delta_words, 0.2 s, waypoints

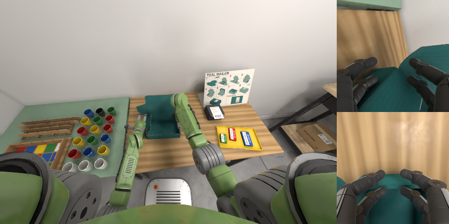R 91 704 404, 13 99 1, 5 0 -100, 25, tips 18 -20 147, 18 21 147, -18 21 147, -18 -20 147. L -189 697 431, -6 51 86, 24 -83 51, 54, tips 19 35 146, 18 -35 147, -18 -35 147, -18 35 146. Base. Head 0 54. Camera 801, 0 81 58, 100 0 0

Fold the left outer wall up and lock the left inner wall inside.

R right 1 down 10 near 1 tipright 1 open 1t500501500i500500500m500498501r500495502 L right 10 down 5 away 2 cw 3 tipleft 5 open 1t500499500i500500500m500499500r500500500 B500500500
